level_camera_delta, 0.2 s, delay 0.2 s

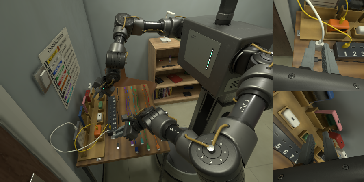R -252 529 602, -59 80 9, -79 -59 14, 18. L -123 593 393, -79 61 4, 5 0 100, 15. Base. Camera 728, -3 63 77, 100 4 0

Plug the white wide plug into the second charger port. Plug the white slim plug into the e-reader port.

R525520605537479476500 L491534601500496503485 B500500500
